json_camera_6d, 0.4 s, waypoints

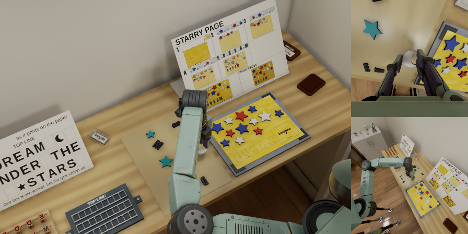R 76 95 1461, 8 56 82, 69 -63 36, 34. Base. Camera 2147, -5 -60 -80
{"arm": {"position": [0.076, 0.095, 1.461], "rotation": [-0.717, -0.539, 0.442, 0.692, -0.626, 0.359], "gripper": 0.034}, "base": [0.000, 0.000, 0.000]}

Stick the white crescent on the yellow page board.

{"arm": {"position": [0.191, 0.016, 1.511], "rotation": [-0.686, -0.568, 0.454, 0.722, -0.606, 0.333], "gripper": 0.029}, "base": [0.000, 0.000, 0.000]}
